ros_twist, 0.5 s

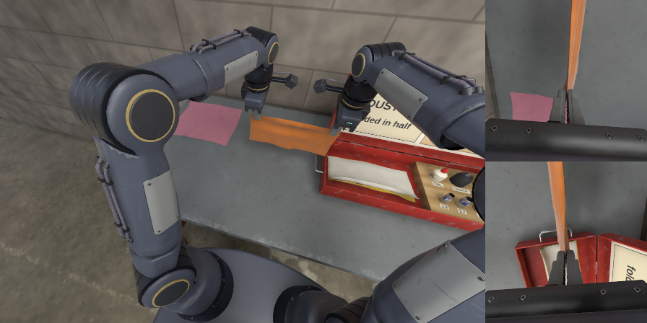R 531 -120 196, 21 0 -98, 98 -1 21, 2. L 534 120 196, 21 0 -98, -98 1 -21, 3. Base. Camera 44 22 590, 59 18 -79, 29 -96 0

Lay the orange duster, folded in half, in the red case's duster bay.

right_twist: {linear: {x: 0.000, y: -0.003, z: 0.000}, angular: {x: 0.00, y: 0.00, z: 0.00}}
right_gripper: {position: 0.000}
left_twist: {linear: {x: 0.000, y: -0.003, z: 0.000}, angular: {x: 0.00, y: 0.00, z: 0.00}}
left_gripper: {position: 0.005}
cmd_vel: {linear: {x: -0.005, y: -0.299}, angular: {z: -0.007}}
